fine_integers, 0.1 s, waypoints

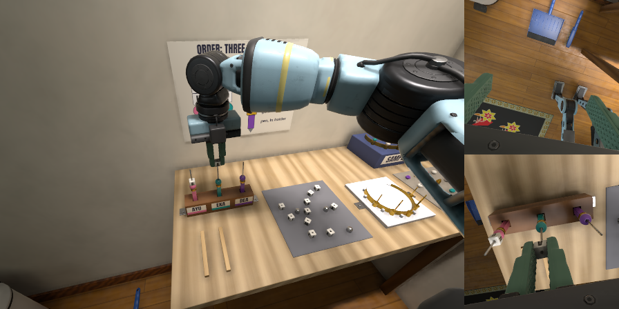R 587 -105 176, -1 -1 -100, -5 -100 1, 14. L 489 381 245, 0 0 -100, 0 -100 0, 110. Base. Head -18 36. Camera 222 -27 465, 77 -25 -59, -31 -95 0
58724,-10522,17601,31296,-722,-124,1431,48894,38135,24530,31414,10,22,11000,0,0,0,-3146,6295

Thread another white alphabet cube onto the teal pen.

58719,-10521,16944,31297,-732,-111,31,48889,38131,24537,31415,10,23,11000,-1,26,-4,-3099,6304
